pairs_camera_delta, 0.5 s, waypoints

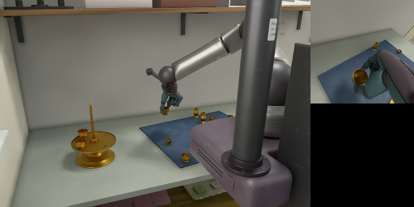R 46 23 1228, -27 82 50, 56 -29 78, 21, tips 15 21 124, 15 70 125, 6 45 62, -10 42 56, -22 42 51. Base. Camera 569, -1 -94 -34

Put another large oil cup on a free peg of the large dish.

position x=-194 y=+41 z=-109 rotation rx=-0.3 ry=-10.6 rz=-3.8 grip=-15 thumb thumb_x=+1 thumb_y=+12 thumb_z=-2 index index_x=+2 index_y=-12 index_z=-2 middle middle_x=+0 middle_y=-1 middle_z=+0 ring ring_x=+0 ring_y=+0 ring_z=+0 little little_x=+1 little_y=-1 little_z=+1 | base forward=+0 left=+0 turn_left=+0.0
